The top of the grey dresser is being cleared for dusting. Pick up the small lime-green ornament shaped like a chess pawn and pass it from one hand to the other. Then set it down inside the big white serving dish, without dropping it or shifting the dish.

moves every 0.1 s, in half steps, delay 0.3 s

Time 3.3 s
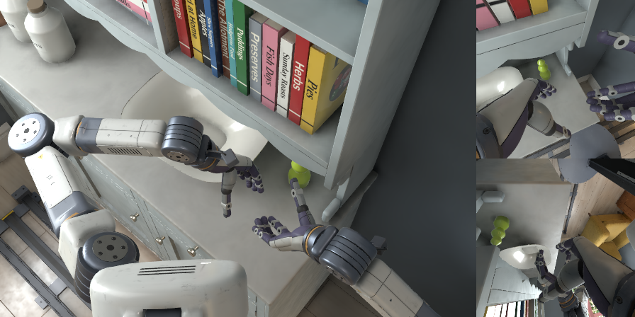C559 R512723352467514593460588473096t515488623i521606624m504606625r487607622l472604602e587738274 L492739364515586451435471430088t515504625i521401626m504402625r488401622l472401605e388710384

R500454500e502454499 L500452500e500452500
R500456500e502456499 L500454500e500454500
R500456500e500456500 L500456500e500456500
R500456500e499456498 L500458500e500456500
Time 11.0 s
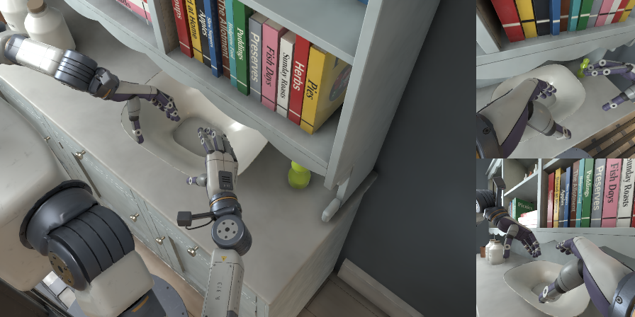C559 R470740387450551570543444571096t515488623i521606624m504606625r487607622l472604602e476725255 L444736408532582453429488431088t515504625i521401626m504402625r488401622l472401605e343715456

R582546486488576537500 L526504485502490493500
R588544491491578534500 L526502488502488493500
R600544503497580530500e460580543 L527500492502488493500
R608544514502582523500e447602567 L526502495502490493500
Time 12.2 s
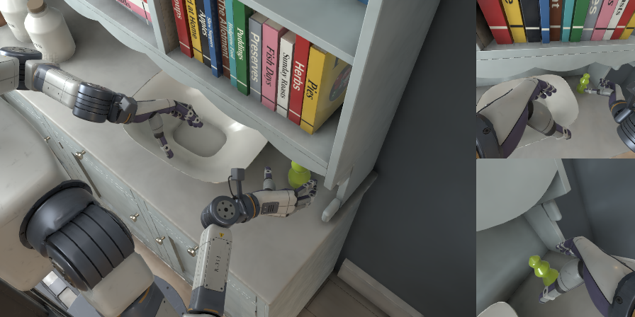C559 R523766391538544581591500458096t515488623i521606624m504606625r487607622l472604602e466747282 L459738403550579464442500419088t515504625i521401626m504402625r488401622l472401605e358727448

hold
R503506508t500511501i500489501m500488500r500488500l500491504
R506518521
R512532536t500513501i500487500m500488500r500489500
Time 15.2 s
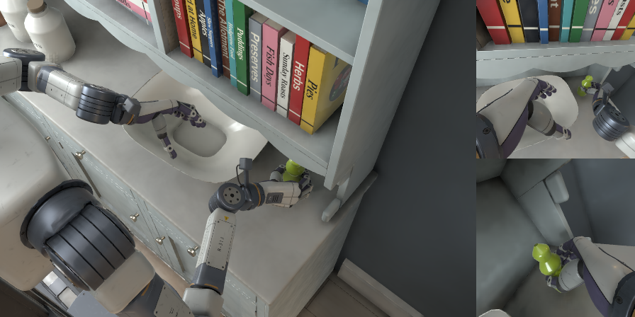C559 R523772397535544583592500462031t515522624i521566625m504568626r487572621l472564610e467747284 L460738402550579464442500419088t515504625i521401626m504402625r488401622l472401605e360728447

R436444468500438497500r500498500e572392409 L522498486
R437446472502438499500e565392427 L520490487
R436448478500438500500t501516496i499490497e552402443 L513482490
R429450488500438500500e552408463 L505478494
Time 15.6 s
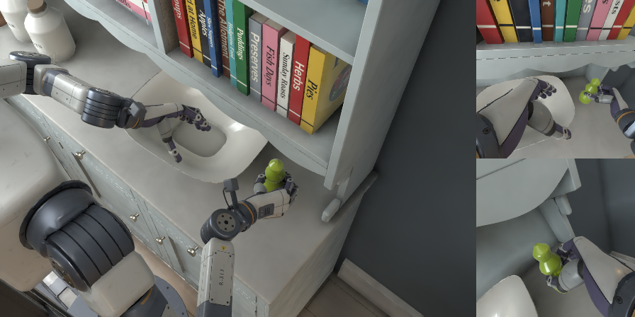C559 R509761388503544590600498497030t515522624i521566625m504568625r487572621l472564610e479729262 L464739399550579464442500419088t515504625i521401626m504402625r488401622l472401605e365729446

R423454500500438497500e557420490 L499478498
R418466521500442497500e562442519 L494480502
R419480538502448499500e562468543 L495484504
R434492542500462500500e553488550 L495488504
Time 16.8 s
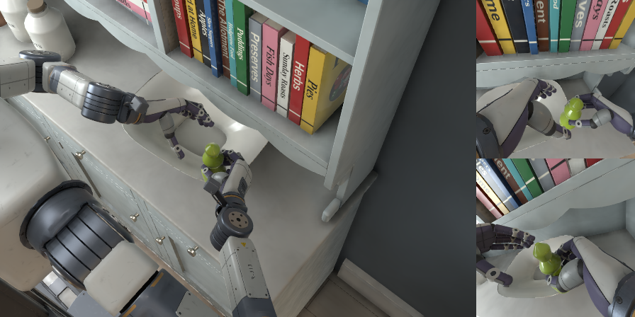C559 R476748391441545567574497568030t515522624i520566625m504568625r487571621l472564610e501707265 L465732398550579464442500419088t515504625i521401626m504402625r488401622l472401605e369727446

L534508472503500508500t500490499i500509499m500512500r500512500l501507503
L543510468503500508500t500491499i500509499m500512500r500512500l500513502e563498478
L540508473504500505500t500490500i500510500m500512500r500512500l500515501
L527506480t500489500i500512500m500512500r500512500
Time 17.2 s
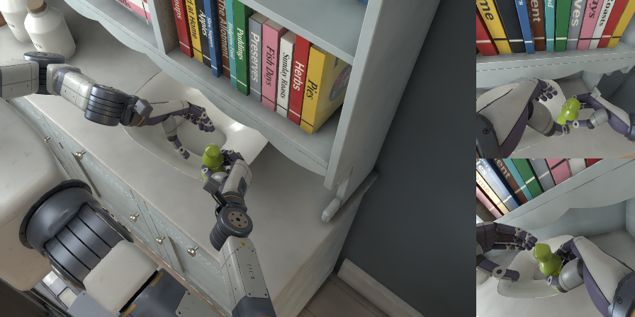C559 R476748392441545567574497568030t514522624i520566625m504568625r487571622l472564610e501708265 L468733395548580465442500419066t515494625i521412626m504413625r488413622l473408608e375728444

L513502490t500490500i500512500m500512500r500512500l500509499
Lt500491500i500512500m500512500r500512500l500511500
Lt500491500i500512500m500512500r500512500l500512500
Lt500490500i500512500m500506500r500505500l500511500
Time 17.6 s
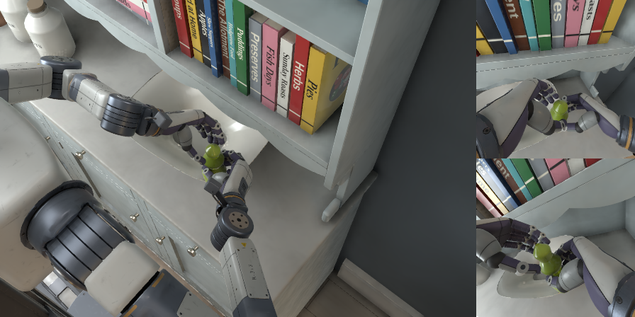C559 R476748391441545567574497568030t514522624i520566625m504568625r487571622l472564610e501708265 L475734391546582466442499419040t515482624i521425625m504428625r488428622l473424609e383728441

Lt500498500i500501500m500501500r500504500l500506500
Rt502516496i501492498r500497499 Lt501494498i500503498m500501498
Lt501487496i499506497m500503498
Lt501483495i499509497m500505498
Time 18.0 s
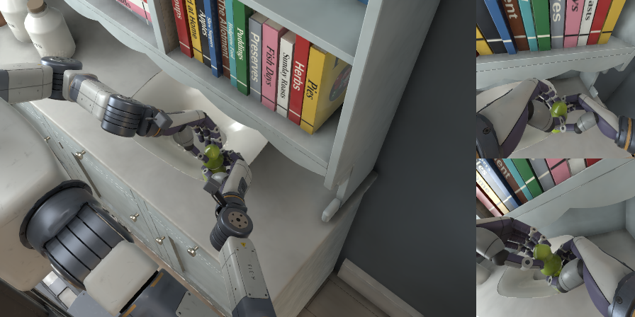C559 R476748391441545567574497568030t513522624i520566625m504568625r487571622l472564610e501708264 L475734391547582467442500418027t515477625i521434627m504436626r488438622l472438609e383728441

Lt501485496
Lt501484496i500511497m500507498r500502500l500501500
Lt501485496
hold
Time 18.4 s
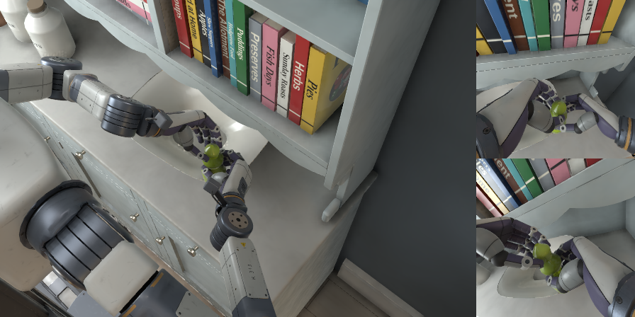C559 R476748391441545567574497568030t515522624i521566625m504568625r487570621l472564610e501708265 L474734391547582467442500418025t515474624i521433625m504436625r488440622l472438609e383728441

hold
Rt501509499i500496499m500497499r500499500 L500498500
R500498500t500501500i500499500m500499500r500500501
Rt500498500i500502500m500502500r500502500l500502500
R500498500t500496500i500504500m500505500r500505500l500505500
Rt500491500i500514500m500513500r500511500l500515500
R502500499t500481500i500523500m500516500r500517500l499523500
R508502491t500487500i500518500m500516500l501519499 L500498500
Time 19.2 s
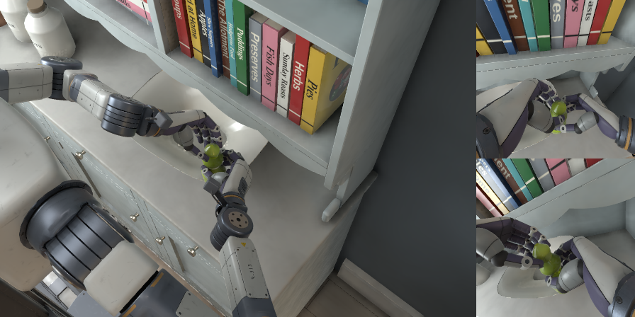C559 R476747391441545567574497568034t515519624i521567625m504569625r487571622l472565610e501707265 L475734391547582467442500419025t515475624i521433625m504436626r488442622l472439609e383728441

R517504480t500493500 L498500501500498500500
R532502463r500503500l501504499 L489506516500492500500
R542502449t500501500l500503499 L476514535499482498500
R548500441 L460522560499466498500
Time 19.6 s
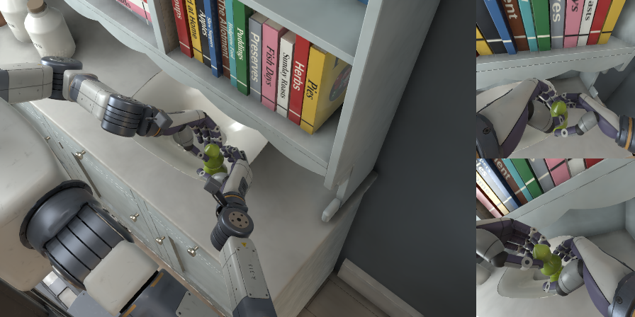C559 R477747391441545567574497568069t515504624i521588625m504586626r487588622l472588609e501706263 L475734391547582466442499418025t515474624i521433625m503436626r488442622l472439609e383728441

R552500439 L449528576499450498500e449522498
R551500442 L447530580499440498500e457522492
R550502443 L451530579498436497500e466524485
R541502454 L456532578498436497500e471524482
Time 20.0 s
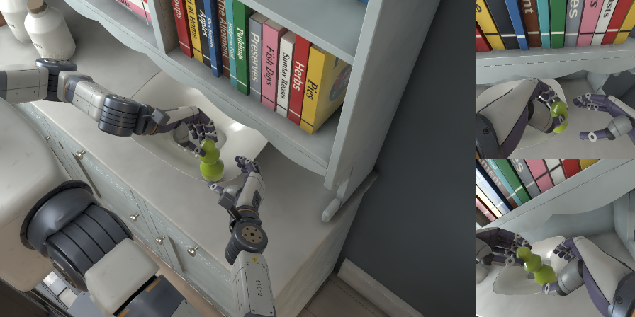C559 R486748381441545567574497568070t514504624i521589625m504589625r487590622l473588609e496700254 L469737400552581474456499410025t515474624i521433625m503437626r488442622l472439609e375731441

R529500468 L458536581499436498500e474522482
R515500484501500502500 L465544591499444498500e469514488
R505500496 L478550594499456498500e464508499
L501554584500474500500e474502505
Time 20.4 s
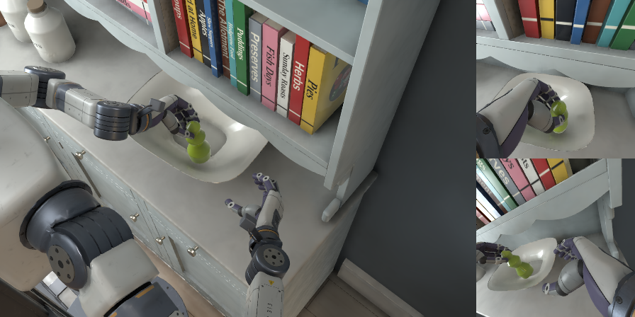C559 R495748370441545567574497568070t514504624i521589625m504589625r487590622l473588610e491696247 L460743416560580497498498400025t515474624i521433625m503437626r488442622l472439609e368736438

L521552562e490500503
L526546538e496500501
L519536518e499502498
L508522507e499502498
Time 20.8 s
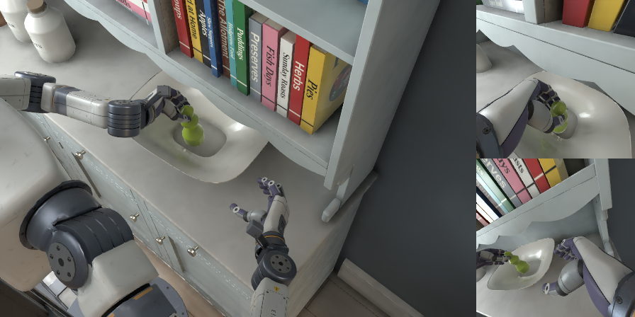C559 R496748369440544567574497568070t514504624i521589625m504589625r487590622l473588610e491696247 L457754434559580512524497403025t515474624i521433625m503437626r488442622l472439609e363737438

hold
hold
hold
hold
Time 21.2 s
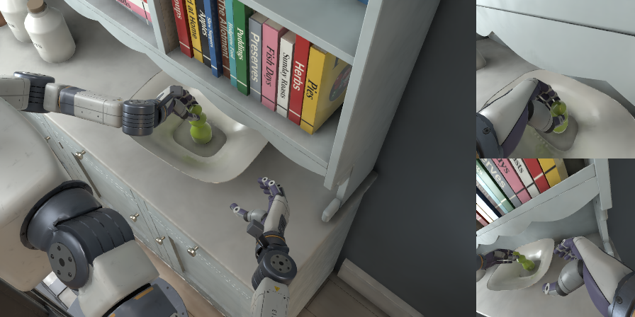C559 R496748369440544567574497568070t514504624i521589625m504589625r487590622l473588610e491696247 L460760438559580513524498403025t515474624i521433625m503437626r488442622l472439609e362737438

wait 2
L499498498
hold
L502498499
hold
L500498500
hold
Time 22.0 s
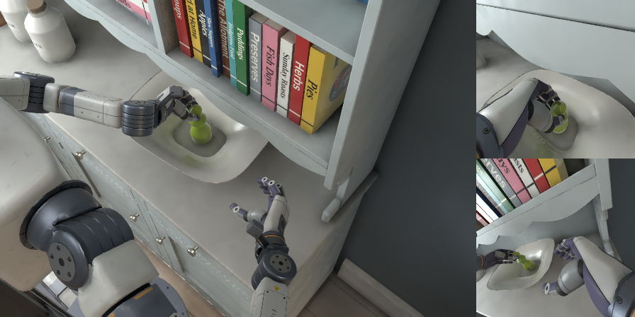C559 R496748369440544567574497568070t514504624i521589625m504589625r487590622l473588610e491696247 L460760438559580513524498403025t515474624i521433625m503437626r488442622l472439609e363737437

L500502500
L500506500
L500510500
L499512498m501507497
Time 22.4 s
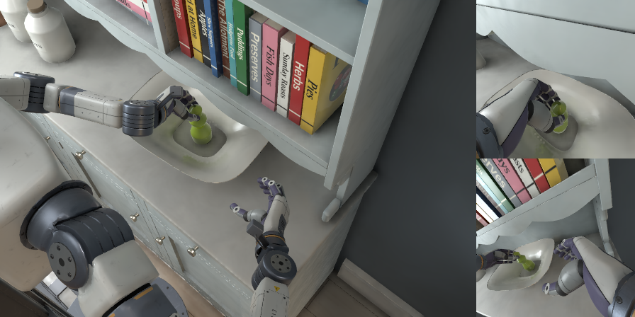C559 R496748369440544567574497568070t514504624i521589625m504589625r487590622l473588610e491696247 L460760438559580513524498403025t515474624i521433625m503437626r488442622l472439609e363737437

L499512498
L500512500
L500514500500500500500
L499500498
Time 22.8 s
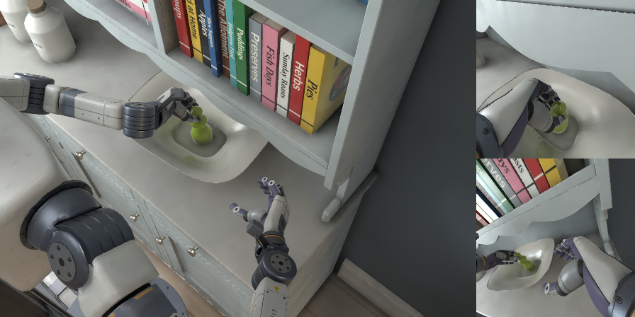C559 R496748369440544567574497568070t514504624i521589625m504589625r487590622l473588610e491696247 L460762438559580513524498403025t515475624i521433625m504437625r488442622l472439609e362737437

L499498498
hold
hold
hold
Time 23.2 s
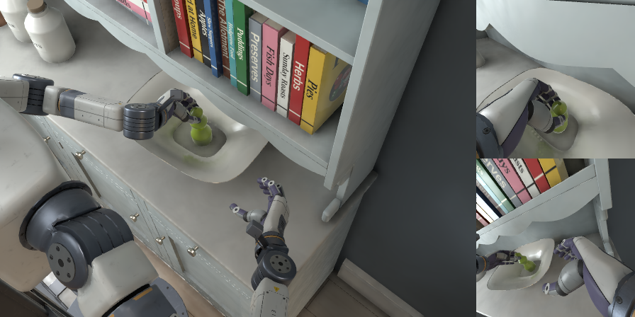C559 R496748369440544567574497568070t514504624i521589625m504589625r487590622l473588610e491696247 L460762438559579513524498403025t516475624i521434625m504437625r488442622l472439609e362738437

hold
L497500500t500490498i499506499m500504499
Lt500498500i500501500m500501500
Lt500502500i500498500m500498500r500498500l500498500
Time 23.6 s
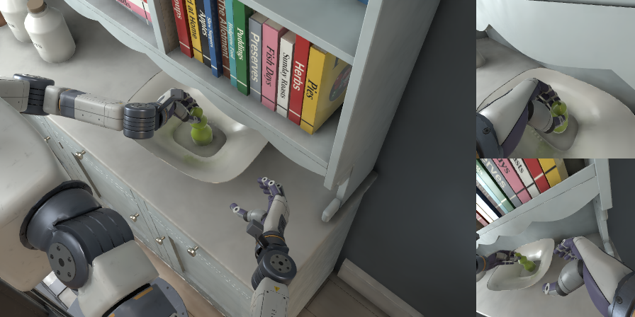C559 R496748369440544567574497568070t514504624i521589625m504589625r487590622l473588610e491696247 L460762438559580513524498403025t516475624i521434625m504437625r488442622l472439609e362738437

Lt500504500i500497500m500496500r500496500l500496500
Lt500507500i500492500m500492500r500488500l499488500
L497500500t500519500i500481500m500482500r500477500l498476501
L483496498t500514500i500484500m500485500l500479500
L468490494m500486500r500487500l501488499
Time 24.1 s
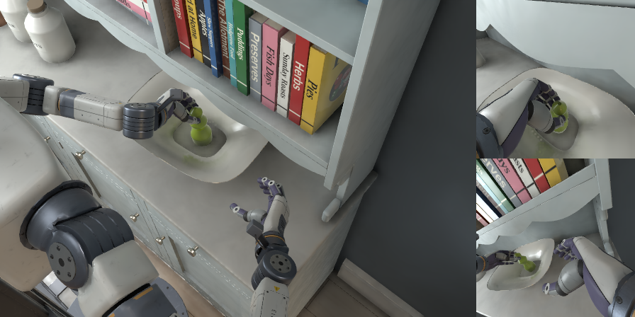C559 R496748369440544567574497568070t514504624i521589625m504589625r487590622l473588610e491696247 L460762438559580513524498403031t516478624i521431626m504434625r488439622l472436609e362738437

L447476490r500492500l502494498
L430460487l501497499e451490514
L432440486t499500500m500498500e459484518
L443430488l500499500e474484519
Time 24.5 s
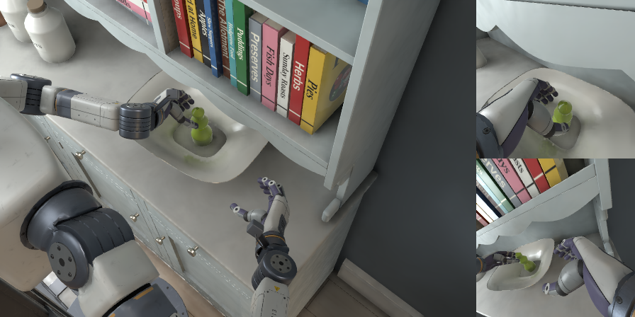C559 R496748369440544567574497568070t514504624i521589625m504589625r487590622l473588610e491696247 L456761437559580513524498403063t516493624i521414626m504416625r487417622l472414610e357738437

L458438491e488488514
L474454495e496492511
L488476497
hold
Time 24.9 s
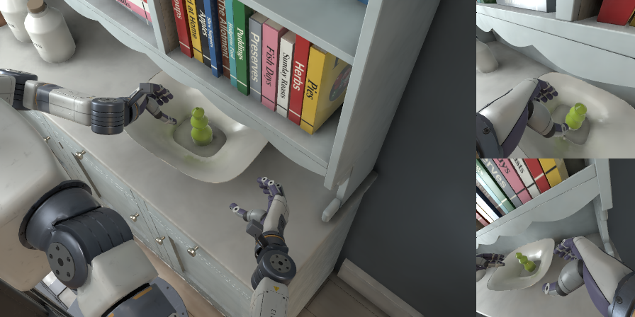C559 R496748369440544567574497568070t514504624i521589625m504589625r487590622l473588610e491696247 L443749434559579513524498403065t515493624i521413626m504413625r487413622l472411609e351735440

hold
L501500502
hold
hold
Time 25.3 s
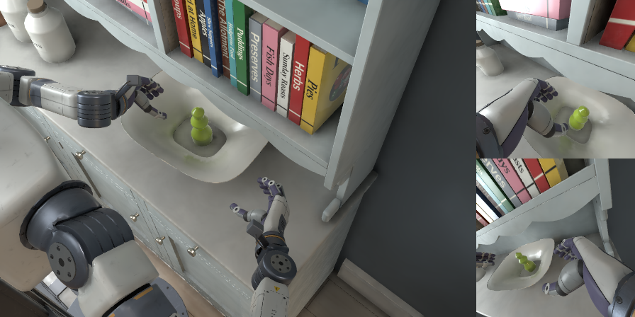C559 R496748369440544567574497568070t514504624i521589625m504589625r487590622l473588610e491696247 L440745434559580513524498403065t515493624i521413626m504413625r487413622l472410609e351734441

hold
hold
hold
hold
hold
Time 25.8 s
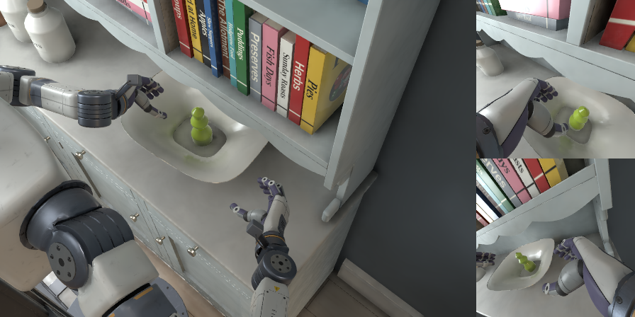C559 R496748369440544567574497568070t514504624i521589625m504589625r487590622l473588610e491696247 L441745434559580513524498403065t515493624i521413626m504413625r487413622l472410609e351734441

hold
hold
hold
hold
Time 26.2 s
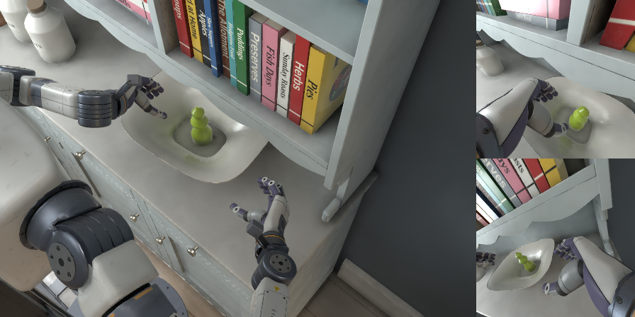C559 R496748369440544567574497568070t514504624i521589625m504589625r487590622l473588610e491696247 L441745434559580513524498403065t515493624i521413626m504413625r487413622l472410609e351734441

done
